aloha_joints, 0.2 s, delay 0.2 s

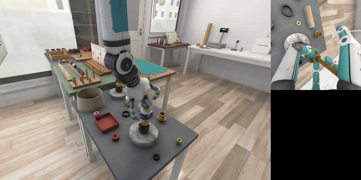R joints -7 49 126 0 -31 72, 572 62 215, 58 7 -81, 36 -92 18, 29, tips 0 -16 130, 89 -29 145, 21 28 141, -9 15 131, -89 -29 146. Torso joints 850. Base. Camera 241 -292 528, 53 71 -48, 81 -58 4
[-0.120, 0.856, 2.199, 0.004, -0.542, 1.257, 0.19, 0.000, -0.016, 0.130, 0.089, -0.029, 0.145, 0.021, 0.028, 0.141, -0.009, 0.015, 0.131, -0.089, -0.029, 0.146, 0.850, 0.000, 0.000, 0.000]

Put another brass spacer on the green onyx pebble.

[-0.119, 0.861, 2.195, 0.003, -0.543, 1.258, 0.17, 0.000, -0.013, 0.129, 0.090, -0.029, 0.145, 0.021, 0.029, 0.141, -0.007, 0.012, 0.130, -0.089, -0.029, 0.146, 0.850, 0.000, 0.000, 0.000]
